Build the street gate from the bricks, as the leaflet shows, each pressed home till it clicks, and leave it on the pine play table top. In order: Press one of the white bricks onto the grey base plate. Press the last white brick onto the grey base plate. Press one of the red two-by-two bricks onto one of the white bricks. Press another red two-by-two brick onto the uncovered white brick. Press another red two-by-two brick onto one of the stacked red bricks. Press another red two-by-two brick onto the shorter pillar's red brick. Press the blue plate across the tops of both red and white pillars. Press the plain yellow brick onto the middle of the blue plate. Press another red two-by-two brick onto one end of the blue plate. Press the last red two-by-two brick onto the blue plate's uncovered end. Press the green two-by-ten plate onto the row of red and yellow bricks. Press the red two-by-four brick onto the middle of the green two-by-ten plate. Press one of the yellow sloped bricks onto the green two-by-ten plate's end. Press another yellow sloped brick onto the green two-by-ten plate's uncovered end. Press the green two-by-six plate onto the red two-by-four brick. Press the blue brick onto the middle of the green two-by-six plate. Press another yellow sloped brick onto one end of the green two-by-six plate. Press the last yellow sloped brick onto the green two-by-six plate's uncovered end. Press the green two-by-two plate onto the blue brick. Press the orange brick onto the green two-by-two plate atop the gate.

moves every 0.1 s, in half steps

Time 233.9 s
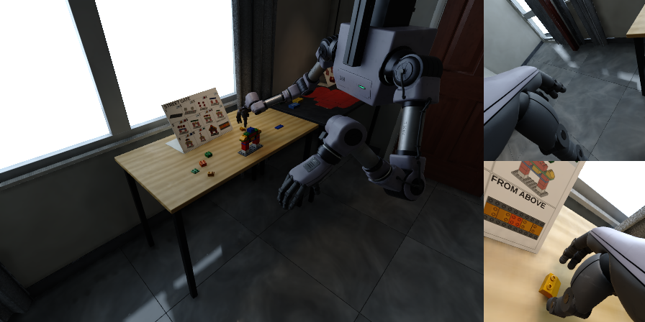C534 R499688640500600500450500587056t515511624i524582625m505582625r489540566l473538559e591618613 L540628389500600500596500528096t515512623i526395624m505394625r484394622l460398603e626631404

hold
hold
R500500500
R500502500t500503500i500499500m500499500
R500514500t500504500i500495500m500496500
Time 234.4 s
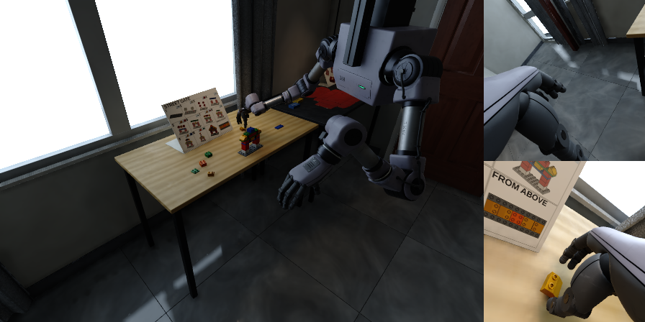C534 R499689640500600500450500586055t515512624i524582625m505582625r489540566l473538559e591618612 L540628389500600500596500528096t515512623i526395624m505394625r484394622l460398603e626631404

R500528500t501511499m500495499
R500532498t500501500i500499500m500499500
R500528498t500501500i500498500m500498500
R500514500t500502501i500495500m500495501
